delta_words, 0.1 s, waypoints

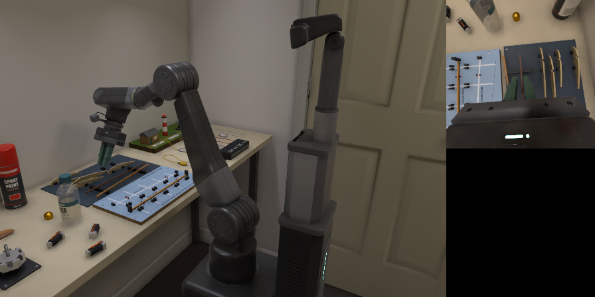R -431 519 1170, -25 87 -42, -86 0 50, 13. Base. Camera 617, 0 37 93, 100 -1 0

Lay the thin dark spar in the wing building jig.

R right 12 down 46 away 22 tipaway 0 B500500500
